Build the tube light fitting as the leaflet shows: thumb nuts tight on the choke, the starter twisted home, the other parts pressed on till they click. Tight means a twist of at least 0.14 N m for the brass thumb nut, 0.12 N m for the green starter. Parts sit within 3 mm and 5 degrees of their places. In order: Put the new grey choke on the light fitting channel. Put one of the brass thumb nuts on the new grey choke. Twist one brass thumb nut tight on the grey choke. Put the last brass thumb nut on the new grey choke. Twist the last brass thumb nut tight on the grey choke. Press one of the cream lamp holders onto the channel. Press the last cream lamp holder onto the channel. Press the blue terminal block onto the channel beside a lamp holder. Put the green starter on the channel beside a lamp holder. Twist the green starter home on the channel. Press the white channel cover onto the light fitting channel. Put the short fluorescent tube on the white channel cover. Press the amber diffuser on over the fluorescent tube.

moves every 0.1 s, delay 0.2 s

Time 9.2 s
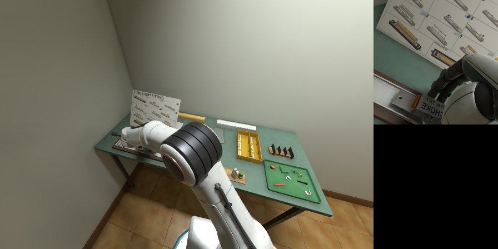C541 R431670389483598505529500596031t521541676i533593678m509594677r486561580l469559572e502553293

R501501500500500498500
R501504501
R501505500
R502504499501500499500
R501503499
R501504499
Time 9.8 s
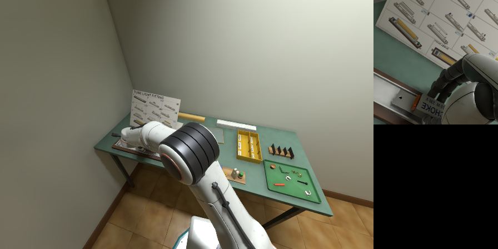C541 R432672390485599505529500596031t521541676i533593678m509594677r486561580l469559572e501555294

R501504499
R502506499
hold
hold
R501500499
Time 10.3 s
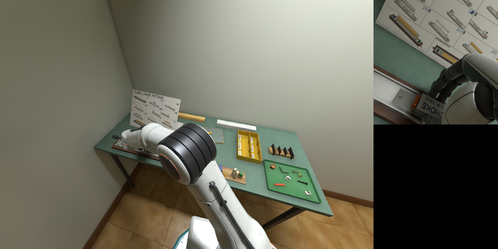C541 R432675390486599505528499596030t521541676i533593678m509593677r486561580l469559572e500556294

hold
R501501499t501515496i499493498m500494498
R501500499t500505499i500498499m500498499
R502497499t500499500i500501500m500501500
R502489499t500499500i500501500m500501500
R501481499t500498500i500501500m500502500
R500484499t500498500i500502500m500502500
Rt500494500i500506500m500506500r500499502l500499502
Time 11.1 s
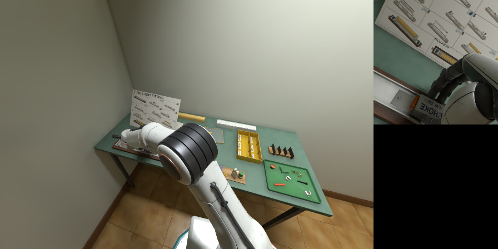C541 R432673390486599505529499596034t521539677i533595678m509595678r486561580l469559572e501555294

Rt500494500r500496505l501497504
Rt500495500r500497509l501497508
R501497500t500504500i500497500m500497500r500498512l501498510
R503490499500499500500t500511500i500491500m500491500
R506482499501496500500t500512500i500489500m500489500
